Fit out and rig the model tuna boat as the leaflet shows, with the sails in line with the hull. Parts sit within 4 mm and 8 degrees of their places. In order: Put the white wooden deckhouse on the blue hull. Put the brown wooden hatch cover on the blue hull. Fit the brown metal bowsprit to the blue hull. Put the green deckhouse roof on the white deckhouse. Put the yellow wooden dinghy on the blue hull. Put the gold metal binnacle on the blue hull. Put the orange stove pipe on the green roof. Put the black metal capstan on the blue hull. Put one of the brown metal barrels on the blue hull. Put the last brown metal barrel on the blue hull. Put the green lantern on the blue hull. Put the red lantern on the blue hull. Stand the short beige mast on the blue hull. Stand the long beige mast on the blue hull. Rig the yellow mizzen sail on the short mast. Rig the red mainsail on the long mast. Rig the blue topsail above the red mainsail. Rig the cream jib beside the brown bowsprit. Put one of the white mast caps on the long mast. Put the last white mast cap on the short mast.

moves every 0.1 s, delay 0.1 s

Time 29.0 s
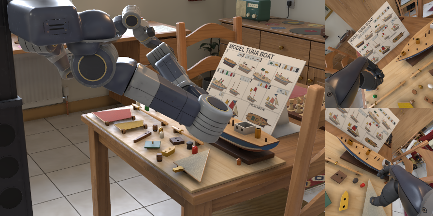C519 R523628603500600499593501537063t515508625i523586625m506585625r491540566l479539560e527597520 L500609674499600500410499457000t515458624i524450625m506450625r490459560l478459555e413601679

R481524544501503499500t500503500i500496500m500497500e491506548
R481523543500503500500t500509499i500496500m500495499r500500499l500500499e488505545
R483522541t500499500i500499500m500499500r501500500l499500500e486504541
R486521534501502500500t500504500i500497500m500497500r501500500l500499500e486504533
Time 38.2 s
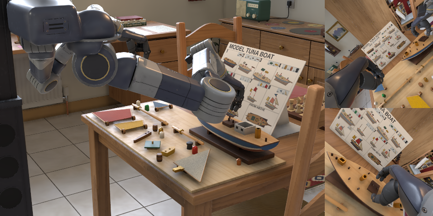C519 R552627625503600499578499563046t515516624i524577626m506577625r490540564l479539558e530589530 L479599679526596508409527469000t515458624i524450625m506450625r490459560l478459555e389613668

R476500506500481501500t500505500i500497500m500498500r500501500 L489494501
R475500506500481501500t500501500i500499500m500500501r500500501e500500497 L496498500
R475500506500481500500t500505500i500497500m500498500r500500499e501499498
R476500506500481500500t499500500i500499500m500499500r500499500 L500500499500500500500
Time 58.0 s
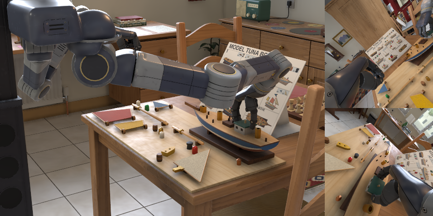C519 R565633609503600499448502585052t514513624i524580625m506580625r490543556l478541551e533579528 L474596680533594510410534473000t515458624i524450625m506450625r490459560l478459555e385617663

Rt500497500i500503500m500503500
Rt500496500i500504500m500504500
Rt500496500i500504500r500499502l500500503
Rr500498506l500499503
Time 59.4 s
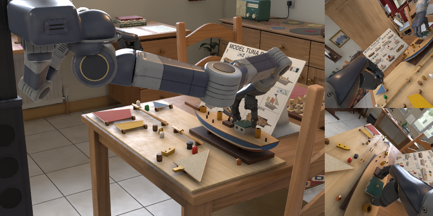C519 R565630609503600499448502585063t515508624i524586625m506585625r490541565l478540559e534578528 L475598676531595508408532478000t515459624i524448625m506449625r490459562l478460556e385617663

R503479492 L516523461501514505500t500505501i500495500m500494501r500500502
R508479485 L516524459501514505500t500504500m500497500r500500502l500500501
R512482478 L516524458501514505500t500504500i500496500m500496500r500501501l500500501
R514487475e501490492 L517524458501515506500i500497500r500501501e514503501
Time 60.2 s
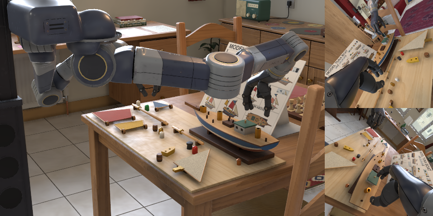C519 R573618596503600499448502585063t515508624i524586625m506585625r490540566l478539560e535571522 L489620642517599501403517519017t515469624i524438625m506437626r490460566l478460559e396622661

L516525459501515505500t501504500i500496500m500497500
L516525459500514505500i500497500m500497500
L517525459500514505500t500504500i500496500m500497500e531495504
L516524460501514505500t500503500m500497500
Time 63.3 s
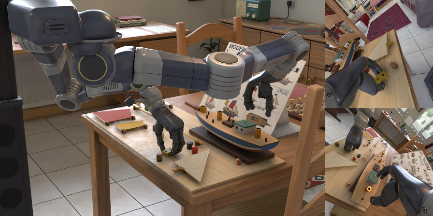C519 R573618596503600499448502585063t515508624i524586625m506585625r490540566l478539560e535571521 L504655606500600500419500559027t515474624i524432625m506431626r490460566l479461560e418624657

Li500504500m500506500
Lt500501500i500505500m500503500
Lt500497499i500501500m500502499
Lt501489498i499503499m500504498r500500497l500500498
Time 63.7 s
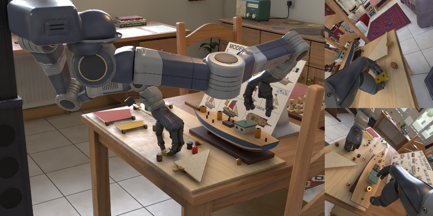C519 R573618596503600499448502585063t515508624i524586625m506585625r490540566l478539560e535571521 L504655606500600500419500559022t515473624i524436626m506436626r490460566l479461560e418624657

Lt502482495i499505498m500506497l501500497
Lt502483495i499507498m499507497r500500497
Lt501483495i499509497m499509496r500500497l501499497
Lr500500497
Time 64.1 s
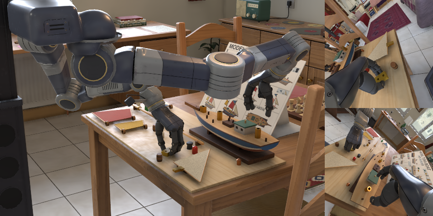C519 R573618596503600499448502585063t515508624i524586625m506585625r490540566l478539560e535571521 L504655606500600500419500559019t515470624i524436625m507436625r490460564l479461557e418624657

Lr500500497l500500498
Lm500509497r500500497l500500498
hold
L499498500500499500500i499508498r500499497l500499498
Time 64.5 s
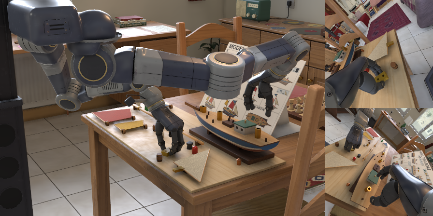C519 R573618596503600499448502585063t515508624i524586625m506585625r490540566l478539560e535571521 L504655606500600500419500559019t515470624i524436625m506436625r490460560l479460554e418624657

L500489500
L502478500500497500500e512491508
L510474501500491500500r499499499l500499498e519489508
L519475502500485500500
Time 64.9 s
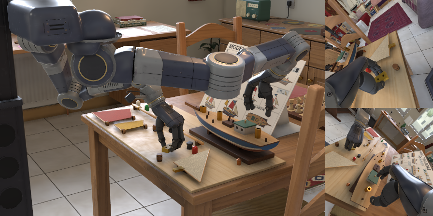C519 R573618596503600499448502585063t515508624i524586625m506585625r490540566l478539560e535571521 L505650606500600500418500557019t515470624i524436625m507436625r490459557l478459552e420623658

R499499500 L524477502500482500500
L525479504500482500500r500498499
L526482506500481500500
L527484508500481499500
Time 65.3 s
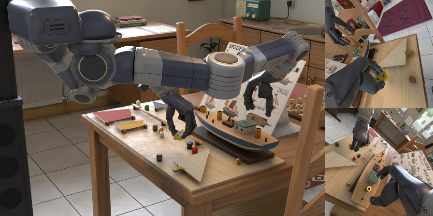C519 R573618596503600499448502585063t515508624i524586625m506585625r490540566l478539560e535571521 L515640607500600500406500535019t515470624i524436625m507436625r490458556l478458551e431618659

L527487510500481499500
L528489512500481500500
L528490513500481500500e525484495
L528491513501482499500
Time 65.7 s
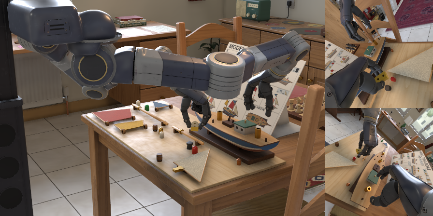C519 R573617596503600499448502585063t515508624i524586625m506585625r490540566l478539560e535571521 L527635611499600499400499507019t515470624i524436625m507436625r490457556l478458551e442613656

L529491513501482499500
L529490513500481500500
L528490513500481500500
L528490513501481499500
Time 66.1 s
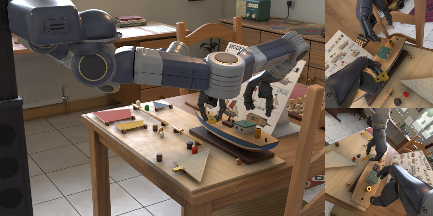C519 R573617596503600499448502585063t515508624i524586625m506585625r490540566l478539560e535571521 L540631617499600500402499479019t515470624i524436625m507436625r490457556l478458551e453606653

L528490513501481499500
L527492513500482499500e523479486
L519500509500488499500
L509508505500494499500
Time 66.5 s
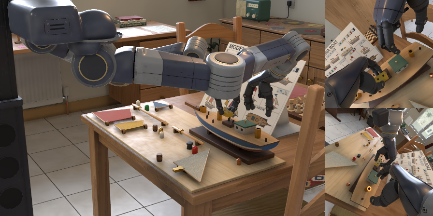C519 R573618596503600499448502585063t515508624i524586625m506585625r490540566l478539560e535571521 L553627623499600500412499452019t515470624i524436625m507436625r490457556l478458551e463598646

L502507502
hold
L498500500501500500500
hold
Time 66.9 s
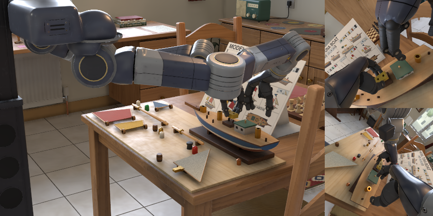C519 R573617596503600499448502585063t515508624i524586625m506585625r490540566l478539560e535571521 L556630624500600499415500447019t515470624i524436625m507436625r490457556l478458551e464597645

hold
L498501500500501499500
L498502500501502499500
L498504500
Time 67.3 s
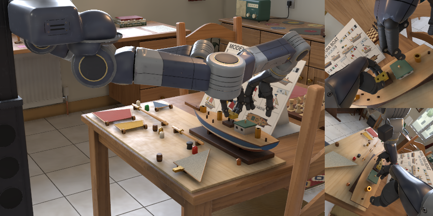C519 R573618596503600499448502585063t515508624i524586625m506585625r490540566l478539560e535571521 L556630624500600500415500448019t515470624i524436625m507436625r490457556l478458551e464598645

L498504500
L498504500
L498503501
hold
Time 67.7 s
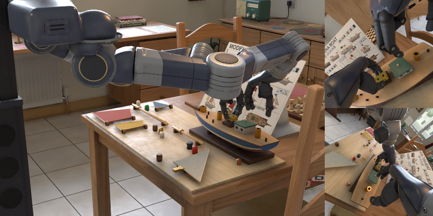C519 R573617596503600499448502585063t515508624i524586625m506585625r490540566l478539560e535571521 L556632624501600501414501449019t515470624i524436625m507436625r490457556l478458551e463599645

L499500500
hold
hold
L498502500
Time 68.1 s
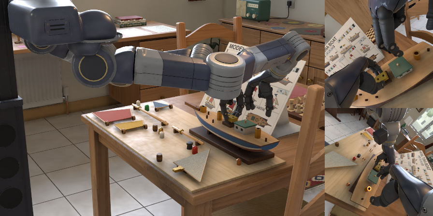C519 R573618596503600499448502585063t515508624i524586625m506585625r490540566l478539560e535571521 L556633624500600501414501449019t515470624i524436625m507436625r490457556l478458551e463599645

L498505500t501488496i499506498m499507497
Lt500496499i500502499m500502499
L498501500t500501500i500499500m500499500
Lt500502500i500498500m500498500
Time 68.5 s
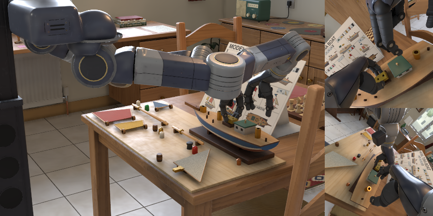C519 R573618596503600499448502585063t515508624i524586625m506585625r490540566l478539560e535571521 L556634624501600501414501449020t515471624i524436625m506436625r490457556l478458551e463600645

Lt500503500i500497500m500497500
Lt500504500i500496500m500496500
hold
Lr500502503l500502504
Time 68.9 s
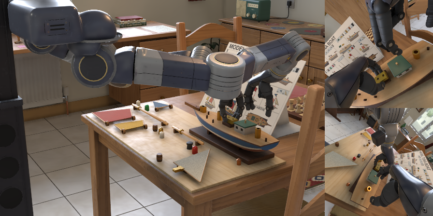C519 R573617596503600499448502585063t515508624i524586625m506585625r490540566l478539560e535571521 L556634624500600501414501449027t515474624i524432625m506432626r490457556l478458551e463600645

Lr500501503l500501503
Lr500502506l501502506
Lr500501504l501501503
Ll500500503
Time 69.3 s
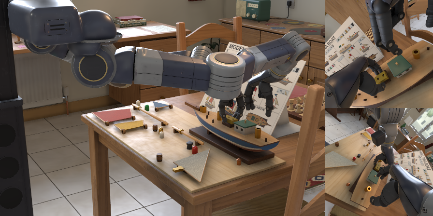C519 R573617596503600499448502585063t515508624i524586625m506585625r490540566l478539560e535571521 L556634624500600501414501449030t515476624i524430625m507430626r490458560l478460554e463600645

Lr500500502l500500502
Lr500500502
Rt500498500i499503500m500495499 Lr500500502l500500502
Rt500492501i497510501m499481490 Lr500500502l501500501
Rt500485500i494516500m499463470 Ll501500501
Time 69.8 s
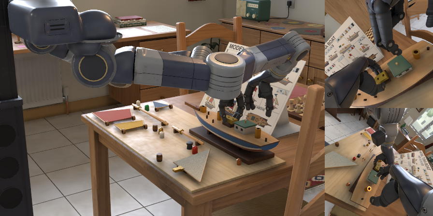C519 R573617596503600499448502585063t515506624i523588625m506582624r490540566l478539560e535571521 L556634624500600501414501449030t515476624i524430625m507430626r490459564l478460559e463600645

Rt500484498i493515498m500466456
Rt500489498m501481463 Lr500501501
Rm501495480
Rm500499493
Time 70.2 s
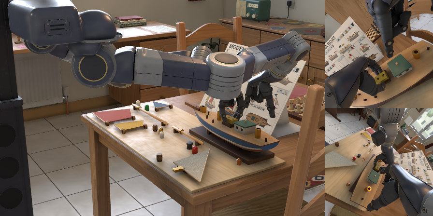C519 R573617596503600499448502585071t515489623i516605624m506544578r490540566l478539560e535571521 L556634624500600501414501449030t515476624i524430625m507430626r490460566l479461559e463600645

hold
Rm500500499 L499498501
L499492501
L499485500
L498480500
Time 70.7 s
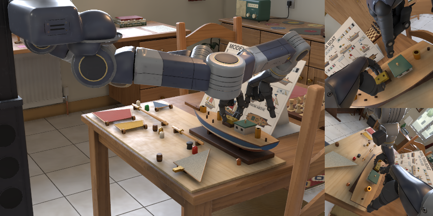C519 R573618596503600499448502585071t515488623i516605624m506543574r490540566l478539560e535571521 L556633624500600501414501449030t515476624i524430625m507430626r490460566l479461559e463599645

R497499501500501500500 L496477501500501500500
R490502506500504500500t500505502i499495502m500500499l501500499 L486477508500505498500
R482505511500508500500t500503501i499497501m501500500l501500500 L473478515500508496500e479507527
R477506515500510500500t500504501i500496501m501500500 L463481520500511495500e468513533
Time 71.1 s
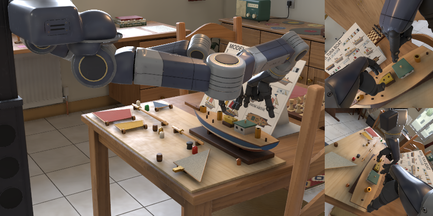C519 R572618597503600499450502587070t515489623i515604624m506544574r490540566l478539560e534572520 L554624625502600501413502452030t515476624i524430625m507430626r490460566l479461559e463598648

R475506517500511500500t500510502i500491502m500500498r500500498l500501498 L457483522500513495500
R475506516500512500500t500502501i500497501m499500500r500500501l500501500 L456484524500514495500
R475507516500512500500t500507501i500493501m499500499r500500499l500500499e498503492 L456484524501515495500
R476507516501511500500t500498499i500501499m500500501r500500501l500500501e499501495 L456484523501515495500
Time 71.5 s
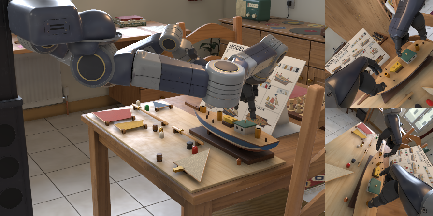C519 R562621604503600498465502594058t515497625i515596626m506544573r490540565l479539558e534575515 L537616635510599501406510468031t515476624i524430625m507430626r490460566l479461559e446605661

R476507516501511500500t500503500i500497500m501500500r500500499e499501496 L456484523500514495500
R476507515501512500500t500498499i500502499m500500501r500500501 L456484524500514495500
R476506515500512500500t500502499i500498499 L456484524500515495500
R476507516500511500500t500502499i500498499 L457484524500515495500e457508505
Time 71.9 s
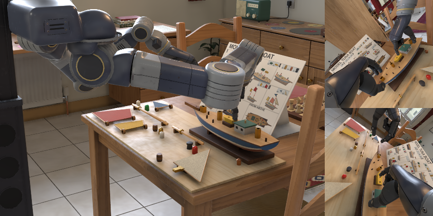C519 R552625611502600499482502598055t515498625i515594626m507544573r490540565l478539559e533575513 L518609645519598499402518489031t515476624i524430625m507430626r490460566l479461559e426611668

R476507516501511500500t500504500i500496500 L457484524500514495500e459506503
R476507516501511500500t500505500i500495500 L456484524500514495500e463506500
R476507516500512500500t500505501i500495501 L457484524500514495500e467505498
R477507516500512500500t500503500i500497500 L460485522500514495500e473502498
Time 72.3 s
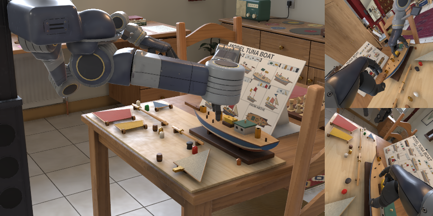C519 R542628618502600499499501600050t515502624i515590625m506544574r490540566l478539559e534573515 L500602655526596495404527510031t515476624i524430625m507430626r490460566l479461559e408615668

R476507515501511500500t500504500i500496500 L464486520500513495500e479500499
R476507515501511500500 L472489516500510496500
R477507515500512501500t500503500i500496500 L480492511500507498500
R477507515500512501500t500504500i500496500e500499523 L489496506
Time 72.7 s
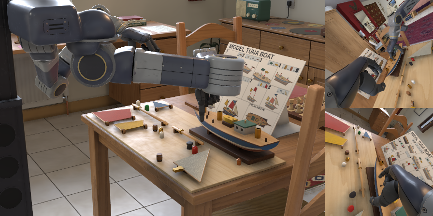C519 R531631625502600499516501599042t515507625i515585626m506544574r490540566l478539559e535571522 L485597664532594491410534527031t515476624i524430625m507430626r490460566l479461559e398616667

R476507515501512500500i500496500
R476506515501512500500t500503500i500495500
R476507515500511500500t500503500i500495500
R477507515500511500500t500503500i500495500
